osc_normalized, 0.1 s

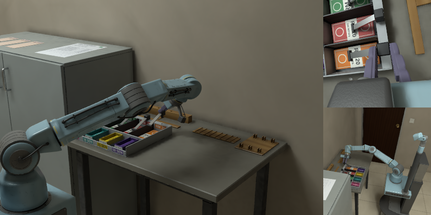R 743 -21 112, 0 74 -67, 100 1 1, 20. Base. Camera -616 -1133 724, 73 60 -32, 63 -78 -1

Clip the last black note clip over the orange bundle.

[-0.004, 0.000, -0.008, 0.000, 0.000, 0.000, 1.00, 0.000, 0.000, 0.000]
